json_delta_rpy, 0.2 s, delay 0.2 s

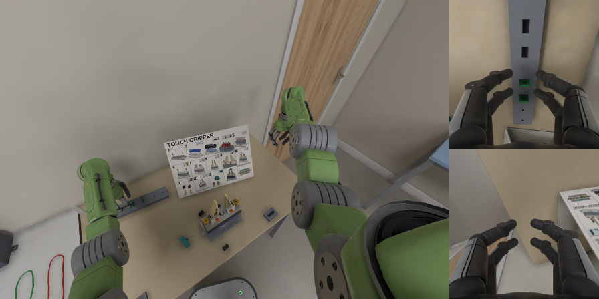R 663 -421 202, 0 0 -100, -1 100 0, 22, tips 18 -19 146, 18 19 147, -18 19 146, -18 -19 146. L 556 364 71, 0 -1 -100, 97 26 0, 36, tips 18 26 146, 18 -26 147, -18 -26 146, -18 26 147. Base. Camera 113 -17 820, 66 -14 -74, -21 -98 0

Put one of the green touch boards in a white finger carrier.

{"left": {"position": {"x": 0.4, "y": -0.1, "z": -7.9}, "grip": 0.17, "thumb": {"thumb_x": 0.0, "thumb_y": -0.2, "thumb_z": 1.3}, "index": {"index_x": 0.0, "index_y": 0.4, "index_z": 2.4}, "middle": {"middle_x": 0.0, "middle_y": -2.6, "middle_z": 2.3}, "ring": {"ring_x": 0.0, "ring_y": 3.5, "ring_z": 1.8}}}
